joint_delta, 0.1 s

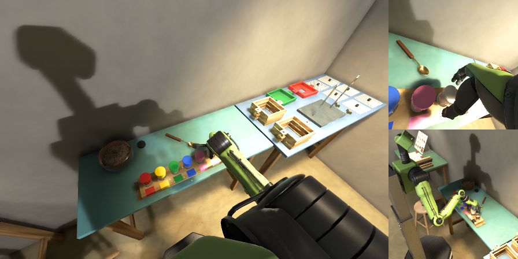R joints -5 27 123 -91 48, 428 -318 88, 0 0 -100, 78 -63 0, 72, tips 15 3 124, 23 90 125, 6 90 125, -10 40 66. Torso joints 749. Base. Head -30 49. Camera 117 -39 701, 57 -33 -75, -50 -87 0

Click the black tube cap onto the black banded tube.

R514503517465506500t500499500i500500500m500500500r500500500 B500500500 E500500
